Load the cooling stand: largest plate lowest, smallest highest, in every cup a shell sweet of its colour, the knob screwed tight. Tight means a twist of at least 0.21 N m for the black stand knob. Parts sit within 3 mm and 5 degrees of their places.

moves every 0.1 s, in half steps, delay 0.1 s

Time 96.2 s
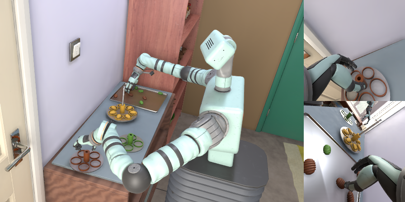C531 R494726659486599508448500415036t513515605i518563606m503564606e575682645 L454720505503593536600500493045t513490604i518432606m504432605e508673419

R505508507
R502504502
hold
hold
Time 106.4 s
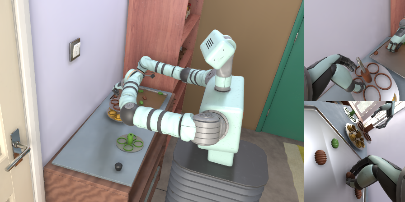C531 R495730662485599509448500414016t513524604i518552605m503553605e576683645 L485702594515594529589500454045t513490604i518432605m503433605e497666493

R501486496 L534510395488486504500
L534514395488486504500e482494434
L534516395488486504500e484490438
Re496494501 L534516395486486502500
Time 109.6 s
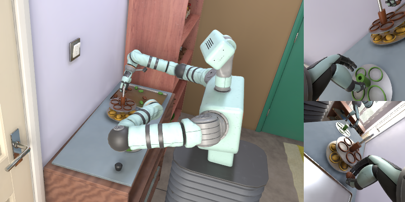C531 R484714632493600503461500408016t513524604i518552605m503553605e565677642 L500720544503599514597500476045t513490604i518432605m503432605e492670463

R468482414497488492500
R474492423497490494500
R480506438497492496500
R485518456497494496500
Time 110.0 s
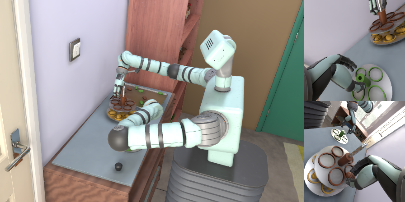C531 R477711614498600501470500405016t513524604i518552605m503553605e554676635 L500720543503599514597500476045t513490604i518432605m503432605e492670463

R492518475
R498514490500498500500
hold
hold
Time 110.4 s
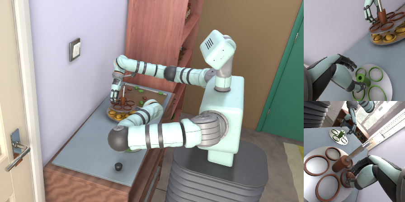C531 R474716608500600500474500404016t513524604i518552605m503553605e550678631 L500720543503599514597500476045t513490604i518432605m503432605e492670463

hold
Rt500503500i500498500m500499500
Rt499500500i500499500m500499500
Rt500499500i500501500m500501500
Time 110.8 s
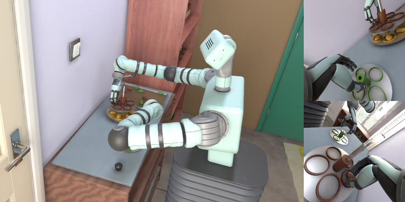C531 R474716608500600500474500404017t513523604i518553605m503553605e550678631 L500720543503599514597500476045t513490604i518432605m503432605e492670463

Rt500498500i500502500m500502500
Rm500503500
Ri500502500
Ri500503500m500503500
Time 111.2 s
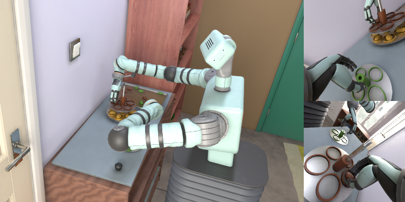C531 R474716608500600500474500404021t513522604i518554605m503555605e550678631 L500720543503599514597500476045t513490604i518432605m503432605e492670463

Rm500502500
R502494498
R502490498
R504482497
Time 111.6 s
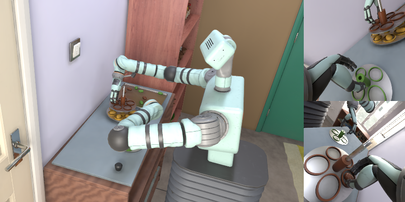C531 R474715608500600500473500404023t513521604i518557605m503557605e550678631 L500720543503599514597500476045t513490604i518432605m503432605e492670463

R504474497
R502470498
R502472498
R502478498
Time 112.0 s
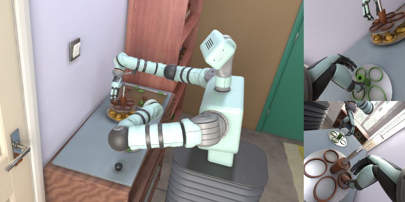C531 R474711607500600500473500404023t513521604i518557605m503558605e550676632 L500720543503599514597500476045t513490604i518432605m503432605e492670463

hold
hold
hold
R512496522500508500500t500495500i500505500m500505500
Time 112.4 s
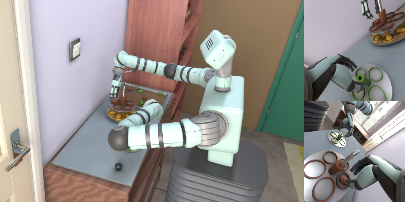C531 R474709607500600500473500404023t513521604i518557605m503558605e550675632 L500720543503599514597500476045t513490604i518432605m503432605e492670463

R523496547500518500500t500494500i500506500m500506500
R534498565500526500500
R543502578500532500500i500503500
R551504583500534500500
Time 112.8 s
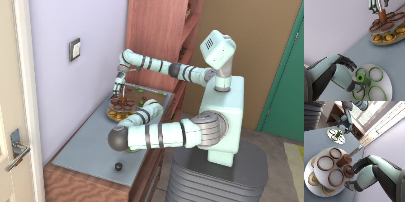C531 R480709619500600500459500409034t512516604i518563605m503563605e557675638 L500720543503599514597500476045t513490604i518432605m503432605e492670463

R559508582500536500500
R568514574500536500500
R576520569500536500500
R579522565500536498500
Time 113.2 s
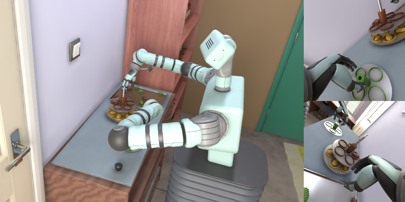C531 R493712637499600500436499423035t512516604i518563605m503563605e575676647 L500720544503599514597500476045t513490604i518432605m503432605e492670463

R580526560500536498500
R578534557500534500500
R571540554500530500500
R555542540502522498500e553494502
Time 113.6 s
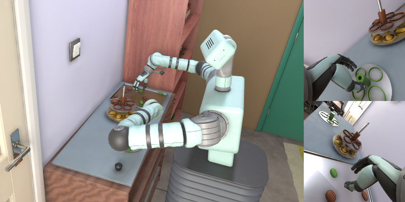C531 R510720650499600500418499443035t512516604i518563605m503563605e598674652 L500720544503599514597500476045t513490604i518432605m503432605e492670463

R534540523502514498500
R518530509500508500500
R506518501
R502506498
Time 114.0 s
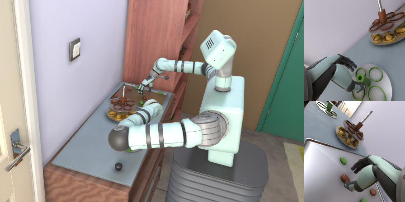C531 R517728655500600500413499451035t512516604i518563605m503563605e606674652 L500720544503599514597500476045t513490604i518432605m503432605e492670463

hold
hold
R502510498t500503500i500497500m500497500
R501522496t500506500i500495500m500495500
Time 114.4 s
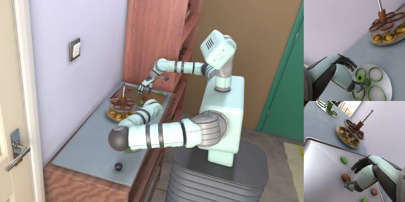C531 R517730655500600500413499451035t512516604i518563605m503563605e606676652 L500720543503599514597500476045t513490604i518432605m503432605e492670463

R501522496i500495500m500495500
R502516498t500505500i500494500m500494500
Rt500504500i500494500m500494500
R502500498t500504500i500494500m500494500
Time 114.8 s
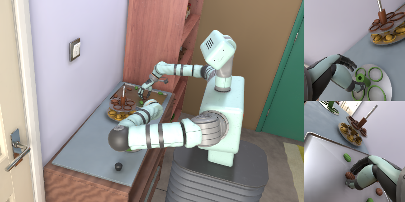C531 R517734655500600500413500451021t513522604i518556606m503556606e606678651 L500720544503599514597500476045t513490604i518432605m503432605e492670463

Rt500504500i500494500m500494500
R502496498t500501500i500494500m500497500
R502490498t500503499i500497499m500499499
R502484498t501507498i499497498m500498498
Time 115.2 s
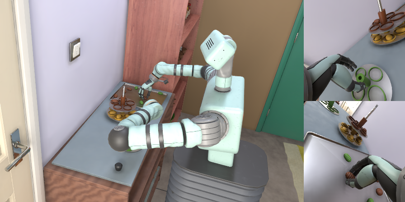C531 R517733655500600500413500451017t512522605i518552606m503553606e606678651 L500720543503599514597500476045t513490604i518432605m503432605e492670463

R502470498m500499499
R502458498t501509498i499495499m500497499
R502470498i500495499
R502488498t500507499m500496499
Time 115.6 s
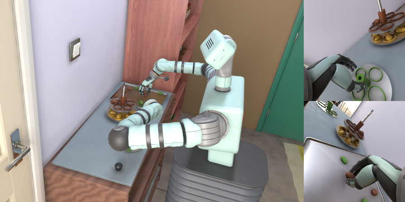C531 R517728655500600500413500451016t513524604i517553605m503553605e606675652 L500720544503599514597500476045t513490604i518432605m503432605e492670463

hold
R502496498
R501494496
R501482492
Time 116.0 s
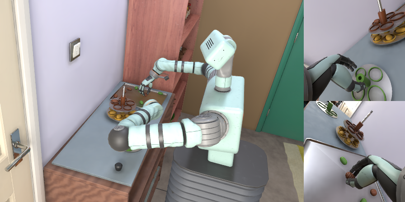C531 R517727655500600500413500451016t513524605i518552605m503552605e606675652 L500720544503599514597500476045t513490604i518432605m503432605e492670463

R497470482
R492458459500498498500
R486454433500494498500
R483458414500492500500
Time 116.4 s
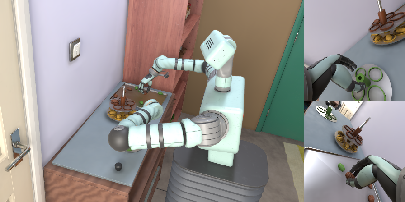C531 R515721649500600500413500450016t513524605i518552605m503552605e606671653 L500720544503599514597500476045t513490604i518432605m503432605e492670463

R479464406500492500500
R479470402500492500500
R478472400500492500500
R476472400498492500500
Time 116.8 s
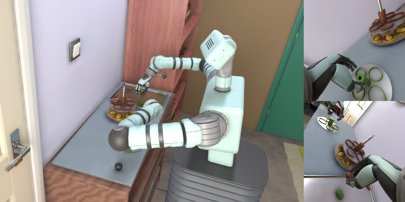C531 R510714629500600501416501445016t513524605i518552605m503552605e601669653 L500720543503599514597500476045t513490604i518432605m503432605e492670463

R473472403498490500500
R466476408500490500500
R458482413500492500500
R454492422498492500500
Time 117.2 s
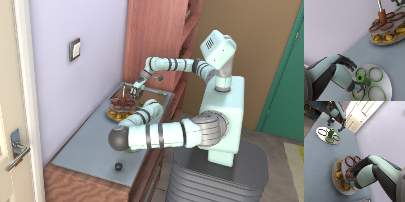C531 R503709608501600501420501440016t513524605i518552605m503552605e589671652 L500720544503599514597500476045t513490604i518432605m503432605e492670463

R452504437498494502500
R461520457500496502500
R478530473
R492526485500498500500
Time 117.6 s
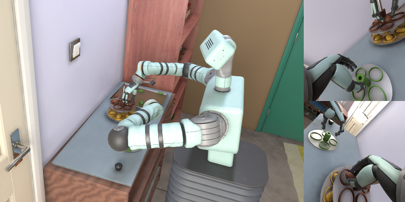C531 R493713596501600501423501436016t513524605i518552605m503552605e574678646 L500720543503599514597500476045t513490604i518432605m503432605e492670463

R499516494
R502506500
R502500500
hold
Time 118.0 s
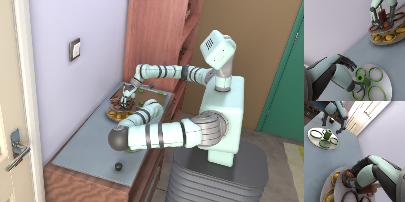C531 R493716596501600500423501436016t513524605i518552605m503552605e573680645 L500720543503599514597500476045t513490604i518432605m503432605e492670463

hold
Rt500504499i500498500m500499500
Rt499500500i500499500m500499500
Rt500499500i500501500m500501500
Rt500498500i500502500m500502500
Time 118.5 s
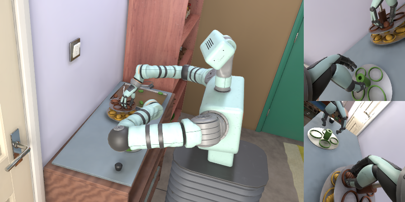C531 R492716596501600500423501436017t512523605i518552606m503553606e573680645 L500720543503599514597500476045t513490604i518432605m503432605e492670463

Rt500498500i500503500m500503500
hold
hold
hold
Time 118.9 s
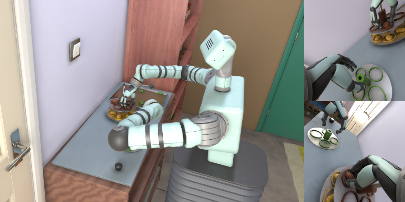C531 R492716596501600500423501436021t512522605i518555606m503556606e573680645 L500720543503599514597500476045t513490604i518432605m503432605e492670463

R502494498
R502490498t501498500
R502482498t501500500
R502474498t500501500
R502470498t500502500
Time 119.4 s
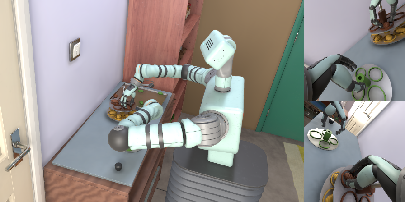C531 R492714596501600500423501436022t513520605i518555606m503556606e573679645 L500720543503599514597500476045t513490604i518432605m503432605e492670463

R502472498
R502478498
hold
hold
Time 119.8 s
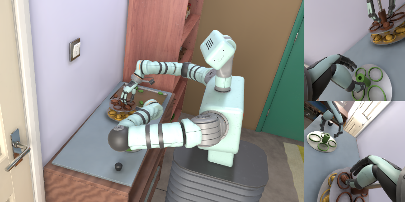C531 R492709596501600500423501436021t513522605i518555606m503556606e572676646 L500720543503599514597500476045t513490604i518432605m503432605e492670463

hold
R517496516500504502500t500496500i500505500m501505500
R532496536500506502500t500493500i500508500m501508500
R540498548502508502500e553492518
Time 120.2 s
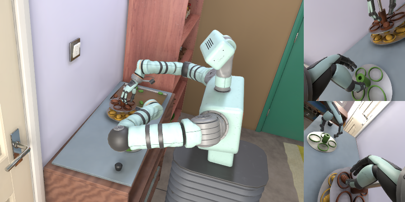C531 R494709597500600500422500437022t513522605i518556606m503556606e574675647 L500720543503599514597500476045t513490604i518432605m503432605e492670463

R541498554502510502500e555490518
R537500567502512502500
R526504579502512502500
R510506590502514502500
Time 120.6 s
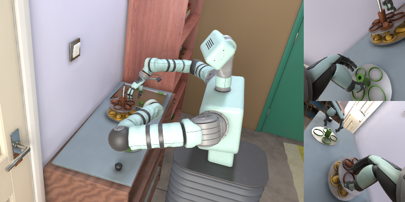C531 R502709610499600501418500443035t513516605i518563606m504563606e588672652 L500720543503599514597500476045t513490604i518432605m503432605e492670463

R494512594504516501500
R478514594504514501500
R467516590504514501500
R461516589504514501500
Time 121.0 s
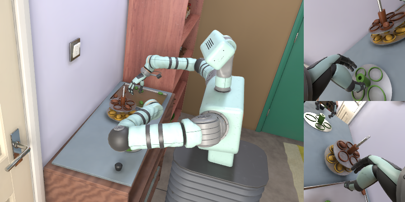C531 R501712631498600503412500452035t513516605i518563606m504564606e594670653 L500720544503599514597500476045t513490604i518432605m503432605e492670463

R459516589504514501500
R459516589504514501500
R459516587504514501500
R460522583505512503500
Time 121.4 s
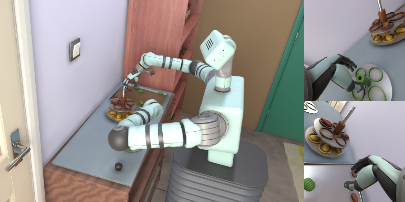C531 R491717654498600505407500462035t513516605i518563606m504564606e584675650 L500720544503599514597500476045t513490604i518432605m503432605e492670463

R463530577505512503500
R474536555504510501500
R483536531
R490524512504502501500
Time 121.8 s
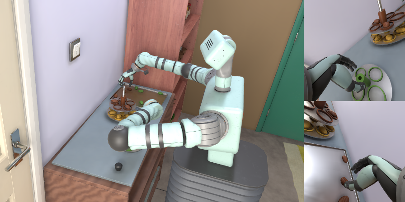C531 R485725669498600507405500469035t513516605i518563606m504564606e573679646 L500720544503599514597500476045t513490604i518432605m503432605e492670463

R498514500
R502504498
hold
hold
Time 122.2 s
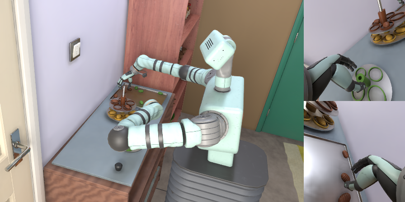C531 R484728670497600508405500470035t513516605i518563606m504564606e573680645 L500720543503599514597500476045t513490604i518432605m503432605e492670463

hold
hold
R501496496
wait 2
R501508496500502500500t500505500i500496500m500496500
R501520496t500507500i500494500m500494500
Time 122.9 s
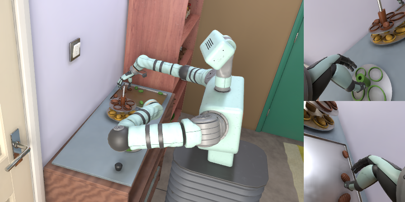C531 R484729670497600509405500470035t513516605i518563606m504564606e573681645 L500720544503599514597500476045t513490604i518432605m503432605e492670463

R502522498i500493500
R502516498t500506499i500493499m500494499
R502506498t500505499i500493499m500494499
Rt500504500i500494500m500494500
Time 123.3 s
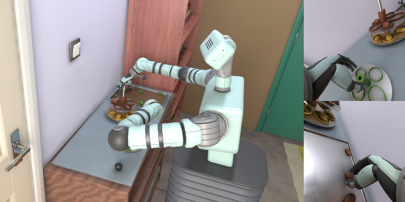C531 R484734670497600508405500470022t513522605i518556606m504558606e572683644 L500720544503599514597500476045t513490604i518432605m503432605e492670463

Rt500498500i500501500m500495500
Rt500499500i500499500m499500500
R504492497t500504499i500497499m500500499
R502484498t501509498i500495499m500500499
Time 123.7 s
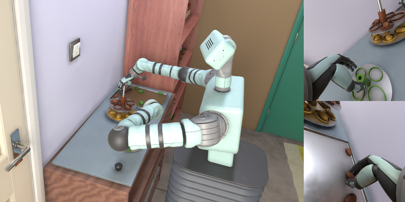C531 R484734670497600508404500470018t513522605i518554605m504553606e572683644 L500720543503599514597500476045t513490604i518432605m503432605e492670463

R502468498t500507498m500498499
R502458498t501506498i499495498m500497499
R503470495
hold
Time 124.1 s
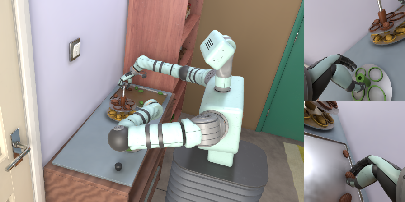C531 R484729670497600509404500470016t513525604i518552605m503553605e573680645 L500720544503599514597500476045t513490604i518432605m503432605e492670463

R502494498i500496499
hold
R501494496
R502480490500502500500
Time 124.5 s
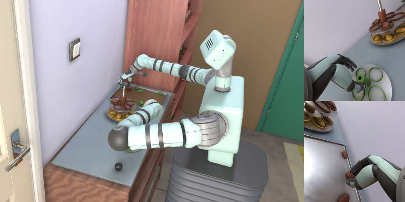C531 R484727670497600508404500470016t513524604i518552605m503552605e573680645 L500720544503599514597500476045t513490604i518432605m503432605e492670463

R503466479
R503456451498506498500
R502454421496510499500
R503460400496512499500
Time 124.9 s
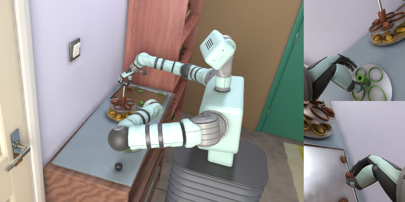C531 R484722665498600508404500473016t513524604i518552605m503552605e576678647 L500720544503599514597500476045t513490604i518432605m503432605e492670463

R503466392494514499500
R503470388493514497500
R501472389493514497500
R501476389494514499500
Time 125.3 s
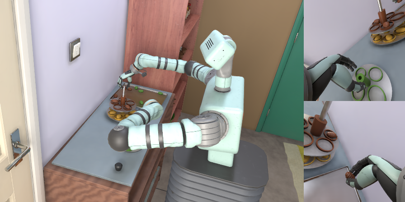C531 R484714639500600504401501484016t513524604i518552605m503552605e579673649 L500720543503599514597500476045t513490604i518432605m503432605e492670463

R502482392494514499500
R503498413494510499500
R502514437496508501500
R501518465
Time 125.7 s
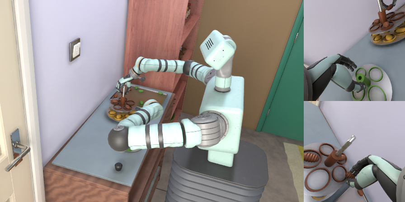C531 R484712620500600501400500493016t513524604i518552605m503552605e576674648 L500720543503599514597500476045t513490604i518432605m503432605e492670463

R502516488
R501508496
R502500498
hold
